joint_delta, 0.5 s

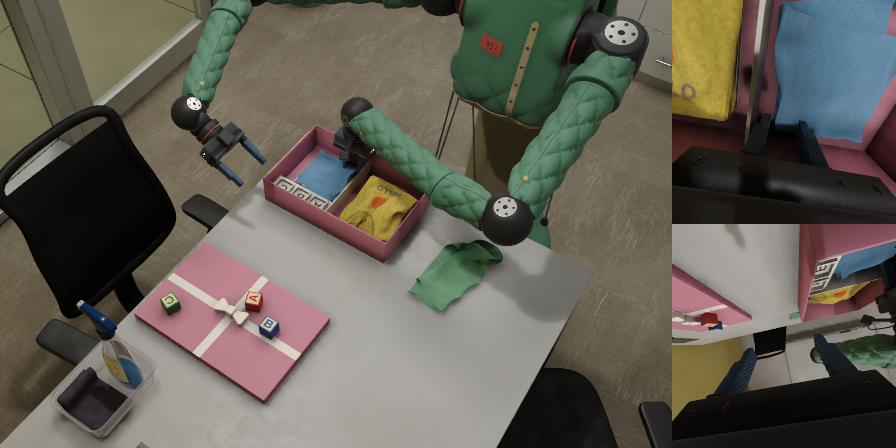R joints 66 70 -72 95 -38 67 99, 754 -393 941, 0 88 -47, -100 0 0, 80. L joints 78 3 -98 111 74 -84 109, 475 -263 781, 0 -3 -100, 0 -100 3, 36. Torso joints 609. Base. Camera 1670 474 2324, -51 -34 -79, -56 83 1

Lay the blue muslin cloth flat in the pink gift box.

L497499498497498501499495 B500500500
